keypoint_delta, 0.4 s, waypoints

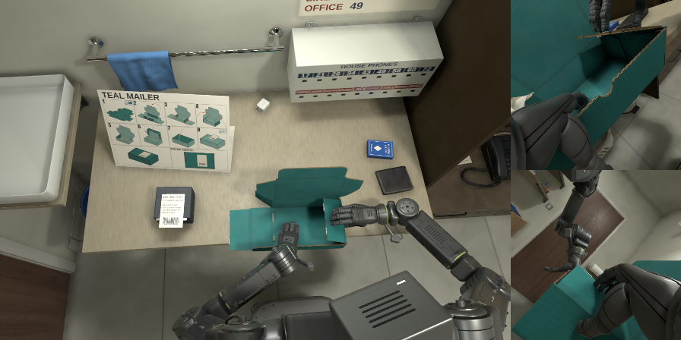R 265 1168 305, -68 74 -2, -74 -68 -3, 58, tips 13 4 105, 18 75 105, 3 74 105, -11 75 102, -23 76 91. L 120 1246 245, 11 99 -10, -17 -8 -98, 81, tips 12 31 89, 17 -110 90, 3 -113 89, -11 -111 88, -26 -105 70. Base. Camera 2052, -1 92 39, 100 1 0

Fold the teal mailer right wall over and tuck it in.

R442487499617524504574584503t500501500i499499501m499501501r500500500l500500500 L500512502499491484500505482t500500499i500500500m502528511r500500500l500499499
